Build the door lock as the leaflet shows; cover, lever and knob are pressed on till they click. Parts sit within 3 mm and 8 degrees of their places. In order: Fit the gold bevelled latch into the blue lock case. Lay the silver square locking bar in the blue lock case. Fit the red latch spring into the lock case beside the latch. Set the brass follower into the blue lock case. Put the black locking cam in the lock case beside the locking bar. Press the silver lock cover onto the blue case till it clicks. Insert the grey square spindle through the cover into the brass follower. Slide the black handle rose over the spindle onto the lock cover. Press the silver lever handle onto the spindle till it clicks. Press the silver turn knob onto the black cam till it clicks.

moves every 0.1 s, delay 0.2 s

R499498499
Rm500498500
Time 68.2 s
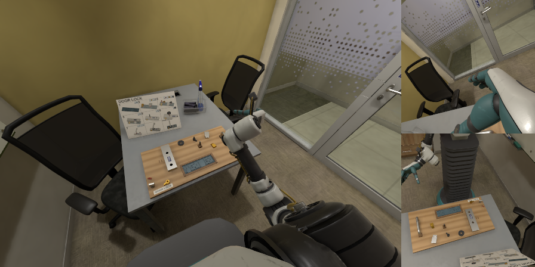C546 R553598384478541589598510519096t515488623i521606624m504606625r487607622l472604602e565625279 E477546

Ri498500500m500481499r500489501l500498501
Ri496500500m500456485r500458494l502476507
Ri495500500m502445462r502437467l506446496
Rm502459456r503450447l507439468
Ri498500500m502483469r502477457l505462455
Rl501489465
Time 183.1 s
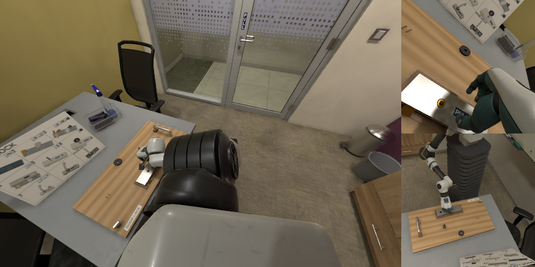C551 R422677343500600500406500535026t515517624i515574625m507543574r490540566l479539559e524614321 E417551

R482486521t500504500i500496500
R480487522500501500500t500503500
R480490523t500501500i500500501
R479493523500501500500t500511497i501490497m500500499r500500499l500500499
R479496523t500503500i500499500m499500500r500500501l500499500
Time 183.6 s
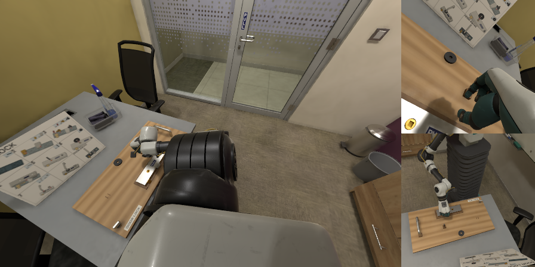C551 R413670353500600500407500536014t515526624i515565625m507543574r490540566l479539559e515611329 E417551

R480500522t501511498i502489497m500500498r500500499l500500499
R482503520501501500500t500496501i499504501m500500501r500500501l500500501
R486505515t500497501i499504501m500500501
R491505509
hold
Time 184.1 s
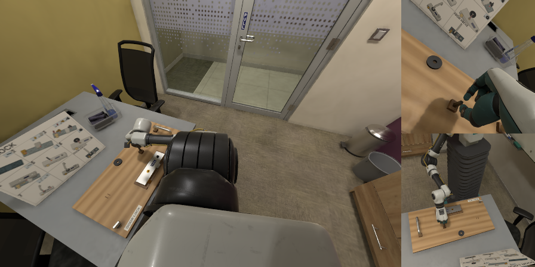C551 R403670365500600500407500538004t516532623i516560624m506543574r490540566l479539559e502613329 E417551

Rt500499500
hold
hold
R500498499
hold
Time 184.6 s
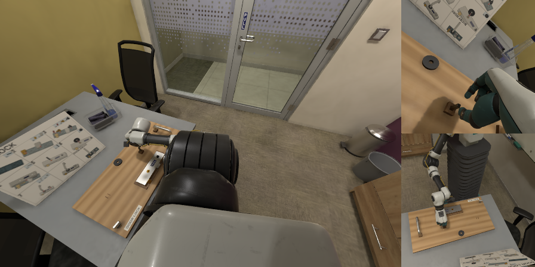C551 R402671367500600500407500538010t515529624i515564625m506543575r490540566l478539560e498614328 E417551

hold
R500498500
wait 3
R502509498500499500500
R503519497500498500500
R503523497
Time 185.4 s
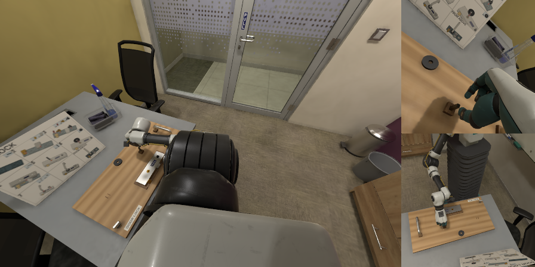C551 R402671367500600500407500538010t515529624i515564625m506543575r490540566l478539560e498614328 E417551

R501517499
R500510499
hold
hold
Rt500505500i500496500
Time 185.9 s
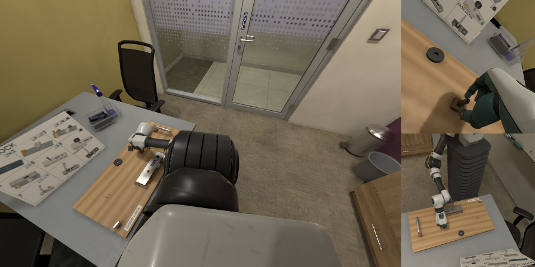C551 R403681367500600500407500536010t515529624i515564625m506543575r490540566l478539560e496617324 E417551

hold
Ri500495500
Rt500504500i501495500
Rt500504500i501495500
Rt500504500i501495500
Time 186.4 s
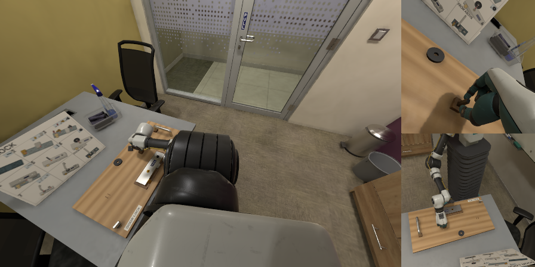C551 R402681367500600500407500536004t515533624i516560625m506543575r490540566l478539560e496617324 E417551

Rt500504500i501495500
Rt500503499i500496499m500500499
Rt501508497i501492496m500500497r500500498l500500498
Rt501512495i502488494r500500497l501500497
Rm500500497
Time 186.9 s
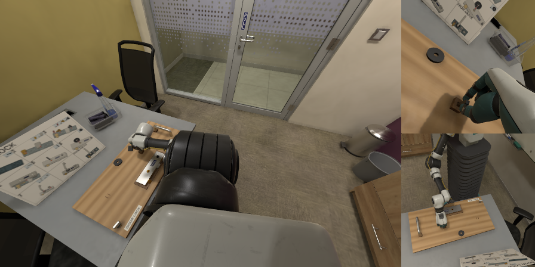C551 R402680367500600500407500536000t515536625i516556626m506543574r490540566l478539560e496617324 E417551

Rt501512496i502488496m500500497r500500497l501501497
Rm500500497r500500497
Rm500500497l500500498
Rm500500497r500500497l500500498
hold
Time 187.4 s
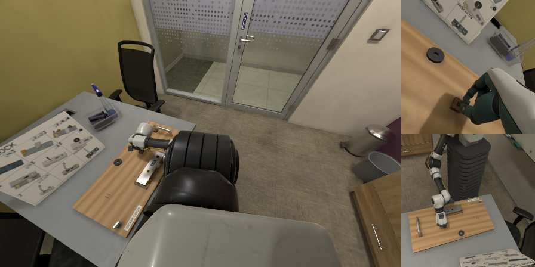C551 R402681366500600500407500536000t515537624i516555625m506544569r490540561l479540555e496617324 E417551

R501496499m500500497r500501497l500501498
R501493499
R500490499m500500497r500501498l500501498
R500488499
R501487499
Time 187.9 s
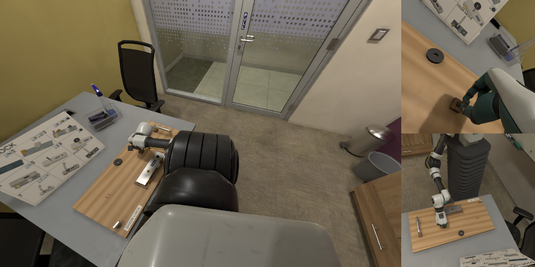C551 R403679366500600500407500536000t515537624i516555625m506544565r490541558l478541553e497616324 E417551

R501486499m500501499r499501499l500501499
R503485494
R508482485501500499500
R516480475501501499500
R521481466502501499500
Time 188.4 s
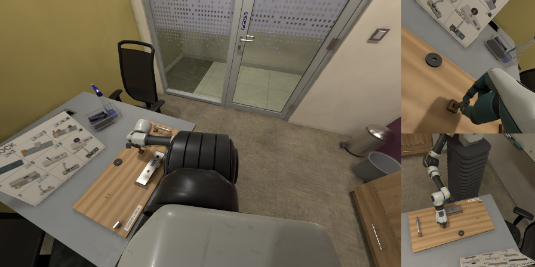C551 R403674366500600500407500536000t515537624i516555625m506545563r490542556l478542551e500614327 E417551

R524486461502501500500
R525491458502501500500
R525498458502502499500
R524505459
R522510464501501499500
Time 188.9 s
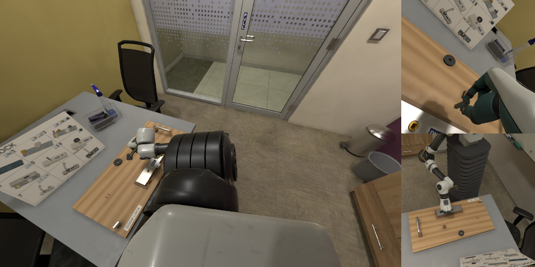C551 R415666348501600504408499538000t515537624i516555625m506545563r490542556l478542551e515612327 E417551

R517512472501501499500
R510510482
R504505491
hold
hold
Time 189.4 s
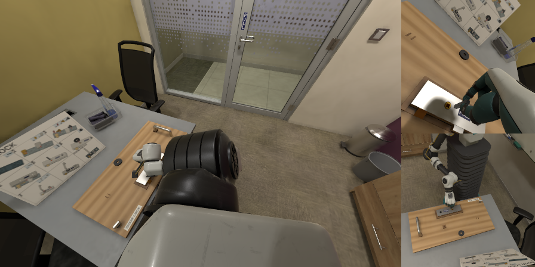C551 R424671334502600506408499540000t515537624i516555625m506545563r490542556l478542551e525619313 E417551

hold
hold
R498499499
Rt503512496r500501499
hold
R499499499501500500500
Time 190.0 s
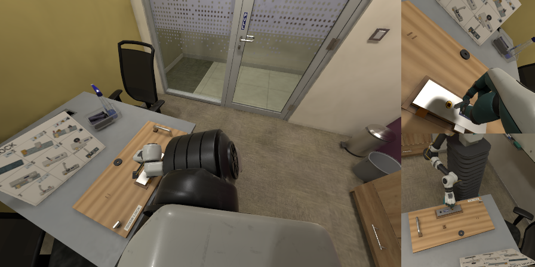C551 R424671334502600506408499540000t515537624i516555625m506545563r490542556l478542551e525619312 E417551

hold
hold
R499499499
R499500497498500501500
R498502496496500502500
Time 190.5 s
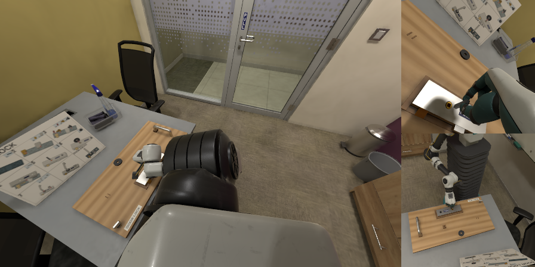C551 R424672334502600507408499540000t516537624i516555625m506545563r490543556l478542551e525620312 E417551

R498503495495501502500
R498503496496501502500
R498503497
R499504498499500500500
R499505498
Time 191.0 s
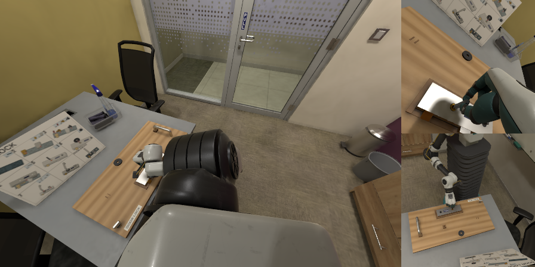C551 R423673332499600500409499541000t516537624i516555625m506545563r490543556l478542551e525619312 E417551

R499505499
R499505499
R500505499
R500505499
R499505499
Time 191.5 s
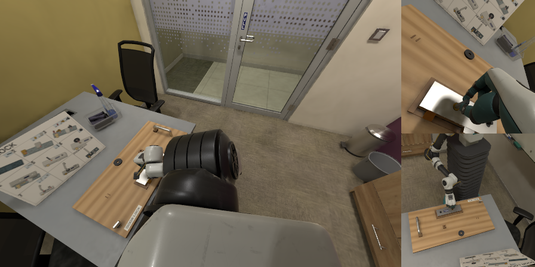C551 R423676332499600500409499541000t516537624i516555625m506545563r490543556l478542551e525620311 E417551

R499504499
R499503499
hold
hold
Rt502511497
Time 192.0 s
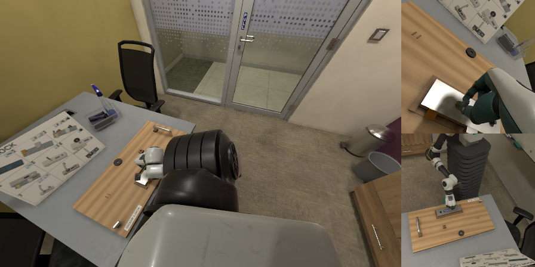C551 R423679332499600500409499541000t516537624i516555625m506545563r490543556l478542551e524621309 E417551

Rt501505498i501494498
Rt500499500i500501500
Rt500498500i500502500
Rt500496500i499504500
Ri499504500
Ri499504500m500500501r500500501l500500501
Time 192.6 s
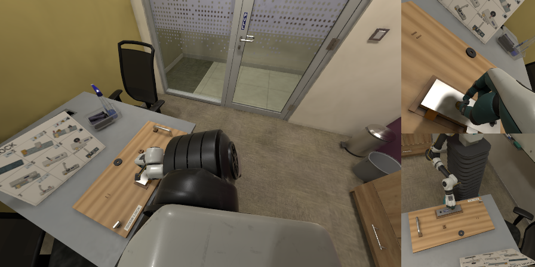C551 R423679332499600500409499541000t516535624i516557626m506545563r490543556l478542551e524621309 E417551

Ri500503500m500500502r500499504l500498503
Ri500502500m500499507r500497505l501498505
R499496500m500499504r500498506l501499503
R499492500m500497505r500499503l501498503
R500486499t499499500m500499504r500500502l501498503
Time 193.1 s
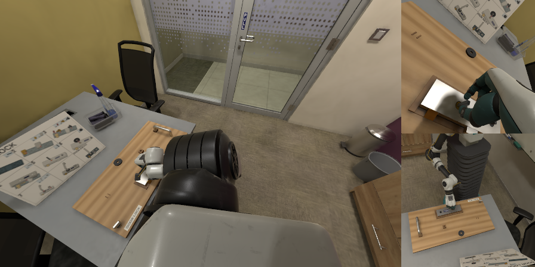C551 R423679332499600500409499541006t516532624i516561625m506544566r490541559l478540554e524621309 E417551

R500480499r500500502l500499504
R499483499r500500502
R499491499m500501502r500500502
Rr500500502l501500501
hold
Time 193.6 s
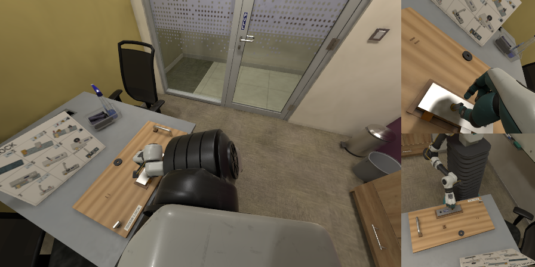C551 R423672332499600500409499541006t515531624i516562626m507543572r490540564l478539559e525619313 E417551

hold
hold
hold
hold
hold
